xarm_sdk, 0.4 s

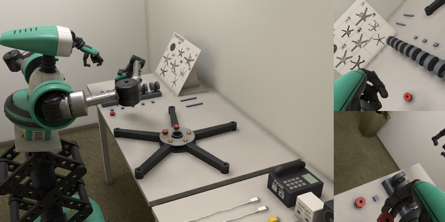R 437 139 131, 1 1 -100, -50 87 0, 22, tips 15 27 124, 24 63 126, 6 64 125, -10 43 56, -22 42 51. L 356 463 182, 1 1 -100, -97 26 -1, 21, tips 17 -22 107, 17 -72 108, 7 -44 75, -9 -40 66, -22 -39 60. Base. Camera 16 -1617 954, 31 83 -46, 93 -37 -3
right.set_servo_cartesian([437.0, 138.9, 130.6, 179.8, 0.5, -150.2])
right.set_gripper_position(191)
right.move_thumb(14.5, 27.3, 124.3)
right.move_index(23.5, 63.5, 125.5)
right.move_middle(5.7, 64.2, 125.5)
right.move_ring(-10.1, 42.6, 55.8)
right.move_little(-21.9, 41.7, 50.8)
left.set_servo_cartesian([356.0, 462.8, 181.9, -179.3, 0.7, -104.9])
left.set_gripper_position(186)
left.move_thumb(17.0, -21.8, 106.8)
left.move_index(16.9, -71.6, 107.9)
left.move_middle(6.6, -44.0, 74.8)
left.move_ring(-9.5, -40.3, 65.7)
left.move_little(-21.6, -39.1, 59.8)
base.move(0.0, 0.0, 0.0)

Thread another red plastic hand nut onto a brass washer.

right.set_servo_cartesian([463.0, 38.8, 139.9, 179.7, 0.4, -132.5])
right.set_gripper_position(57)
right.move_thumb(16.5, 48.4, 118.3)
right.move_index(22.5, 53.5, 122.5)
right.move_middle(5.7, 54.2, 121.5)
right.move_ring(-10.6, 42.1, 56.3)
right.move_little(-21.2, 40.9, 51.4)
left.set_servo_cartesian([356.1, 462.1, 182.3, -179.4, 0.7, -104.9])
left.move_thumb(16.5, -22.4, 107.2)
left.move_index(16.7, -71.0, 107.7)
left.move_middle(6.0, -43.7, 74.5)
left.move_ring(-9.5, -39.6, 65.4)
left.move_little(-21.3, -39.2, 59.2)
base.move(-0.2, -0.1, 0.0)
